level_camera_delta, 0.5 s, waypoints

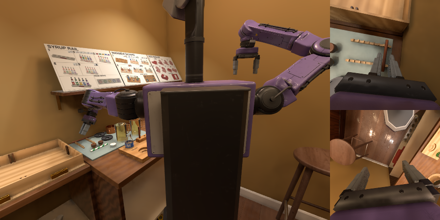R 437 3 827, 0 100 0, -100 0 7, 94. L -581 360 943, -35 82 -45, -79 0 62, 21. Base. Camera 428, -1 23 97, 100 4 0

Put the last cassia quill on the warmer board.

R500500500 L491537488500501500500 B500500500
